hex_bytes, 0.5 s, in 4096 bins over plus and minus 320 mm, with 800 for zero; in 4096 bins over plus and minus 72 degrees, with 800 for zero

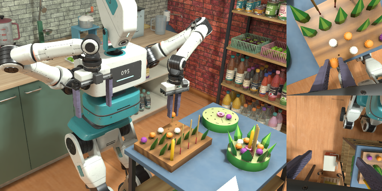R -170 646 1129, 0 100 0, 75 0 66, 128. L 162 799 1363, 0 100 0, -87 0 -50, 25. Base. Camera 1752, 1 46 89, 100 -3 0

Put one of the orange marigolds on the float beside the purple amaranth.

80080080080080080000088D48276880B7FAA67CE9800800800
